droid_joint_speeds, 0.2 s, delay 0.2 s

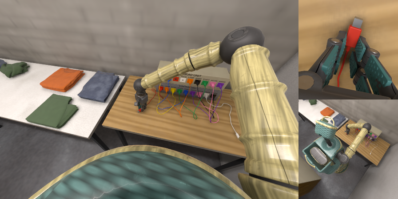R joints 108 -4 54 100 -75 -52 -64, 591 224 22, 0 0 -100, 41 91 0, 17. Torso joints 677. Base. Camera 125 23 702, 62 19 -76, 30 -96 0

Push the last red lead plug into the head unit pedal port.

[0.34, 0.12, 0.13, 0.10, 0.33, -0.13, 0.72, 1.00, -0.002, 0.000, 0.000, 0.00]
